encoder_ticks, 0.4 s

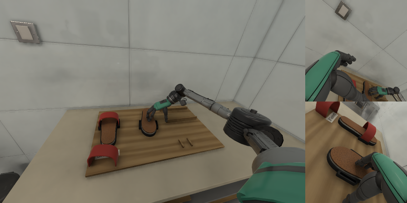R joints 79 58 -69 56 119 -75 -73, 581 -383 851, -2 8 -100, 43 90 6, 93, tips 15 -8 124, 21 98 127, 4 102 126, -13 101 122, -28 101 104. L joints 57 35 -4 101 86 -73 61, 562 157 1195, -2 -97 -23, -100 2 3, 96, tips 15 12 123, 21 -106 124, 4 -106 125, -13 -107 122, -28 -104 102. Torso joints 203. Head -31 21. Camera 155 -47 1277, 72 -49 -49, -51 -85 9
2945,2705,1263,2689,3401,1196,1214,93,15,-8,124,21,98,127,4,102,126,-13,101,122,-28,101,104,2699,2446,2008,3200,3023,1219,2742,96,15,12,123,21,-106,124,4,-106,125,-13,-107,122,-28,-104,102,203,1691,2288

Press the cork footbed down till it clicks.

2983,2729,1263,2784,3356,1172,1324,94,15,-8,124,21,101,125,3,101,127,-13,102,122,-28,101,104,2700,2447,2009,3202,3023,1218,2744,96,15,12,123,21,-106,124,4,-106,125,-13,-107,122,-28,-104,102,203,1691,2288
